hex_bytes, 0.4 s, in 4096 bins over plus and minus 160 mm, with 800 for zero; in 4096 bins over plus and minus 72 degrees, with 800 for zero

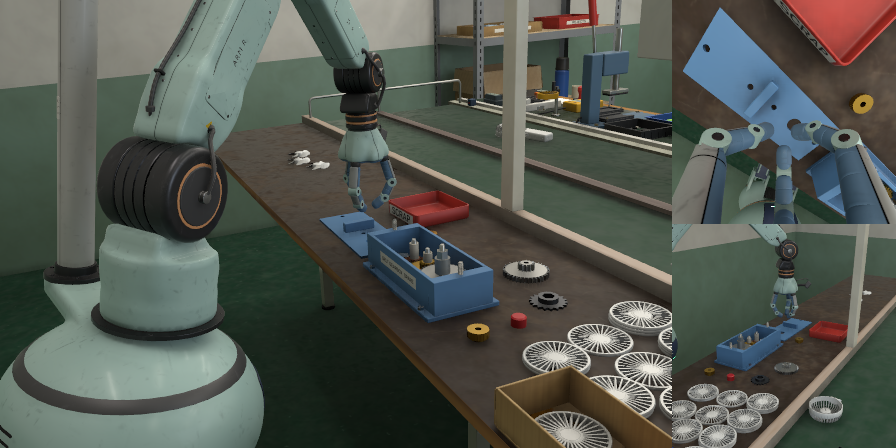R 33 392 1230, 0 100 1, 56 0 -83, 22, tips 0 -21 144, 15 9 143, -15 9 143. Camera 466, -2 33 94, 100 7 0

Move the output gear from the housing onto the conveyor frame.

6E9BE36698017F94CDC758007798408BF86D86B74186786A
